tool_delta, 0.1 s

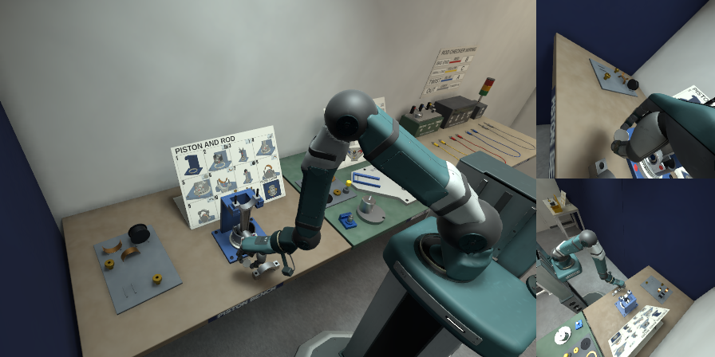R 14 788 590, -19 98 8, -93 -21 30, 11, tips 16 28 124, 15 64 125, 7 44 63. Base. Camera 856, 6 61 79, 99 -10 0

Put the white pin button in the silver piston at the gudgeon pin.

R492498500497488486489t502519494i503482494m500500500 B500500500
